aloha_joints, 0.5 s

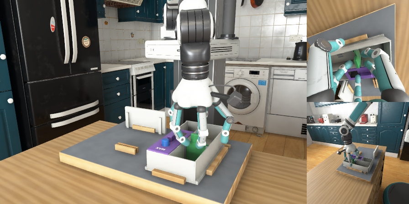R joints -47 53 82 4 50 98, 454 450 99, -10 -3 -99, 60 -80 -3, 86, tips 0 -64 146, 25 -8 147, 15 22 147, -37 51 147, -22 -7 147. Torso joints 826. Base. Camera 884 801 327, -63 -74 -25, -76 65 -2
[-0.828, 0.931, 1.433, 0.069, 0.868, 1.702, 0.55, 0.000, -0.064, 0.146, 0.025, -0.008, 0.147, 0.015, 0.022, 0.147, -0.037, 0.051, 0.147, -0.022, -0.007, 0.147, 0.826, 0.000, 0.000, 0.000]

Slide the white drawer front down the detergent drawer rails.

[-0.812, 0.832, 1.529, 0.065, 0.864, 1.688, 0.54, 0.000, -0.064, 0.146, 0.025, -0.008, 0.147, 0.016, 0.022, 0.146, -0.037, 0.051, 0.147, -0.021, -0.007, 0.147, 0.826, 0.000, 0.000, 0.000]
